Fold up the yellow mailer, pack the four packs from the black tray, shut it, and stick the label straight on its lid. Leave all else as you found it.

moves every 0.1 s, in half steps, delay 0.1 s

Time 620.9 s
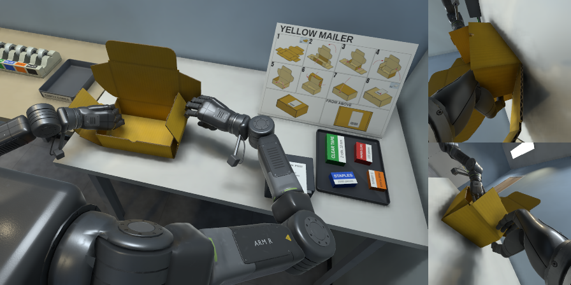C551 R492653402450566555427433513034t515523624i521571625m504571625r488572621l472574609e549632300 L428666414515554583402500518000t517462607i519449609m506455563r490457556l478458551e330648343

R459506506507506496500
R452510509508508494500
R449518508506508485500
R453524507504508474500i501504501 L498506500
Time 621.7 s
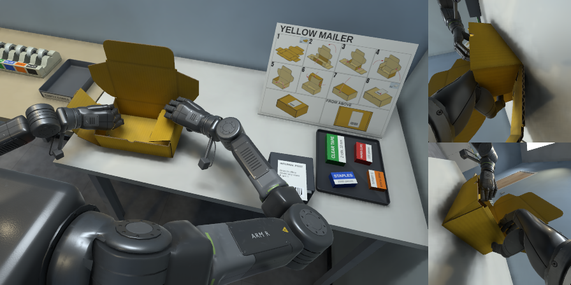C551 R479658404469570564416449515035t515523624i521574626m504571625r488572621l472574609e549629303 L427666414515554583402500517000t518462607i519449609m506455563r490457556l478458551e330648343

R494516500498502458500
R492516500498500458500t500499500i500497499m500501500r500499500l500499500
R492518500496500458500t500504500i500496500m499500500r500495500l500494500e496436547
R494520499496502458500t501509499i500493499m500498500e490464539
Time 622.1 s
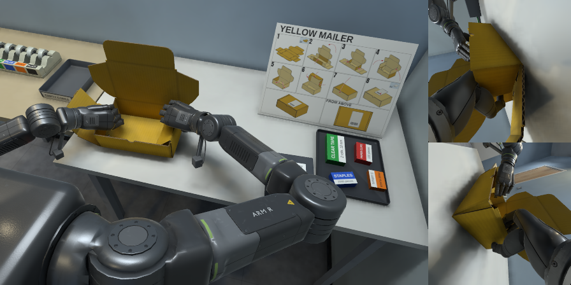C551 R478661405490576565405474517035t515522624i521574625m504572625r488572621l472574609e552614311 L427666414515554583402500517000t518462607i519449609m506455563r490457556l478458551e330648343

R500524500496502460500t501516496i500488498m500496499
R502526499497502462500t502524492i500483496m500493498
R509528498497502470500t503531489i500480496m500493498
R513528499499502481500t503530489i501479495
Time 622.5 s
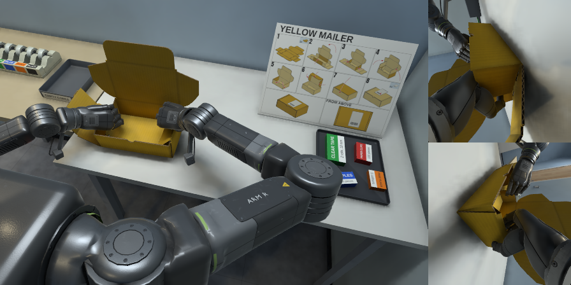C551 R477662404509576565402497517031t515526624i519574625m504569624r488567621l472568609e550609317 L427666414515554583402500517000t518462607i519449609m506455563r490457556l478458551e330648343

R519528499499502489500
R521528499500502494500
R525528500499504496500
R527528499500504498500
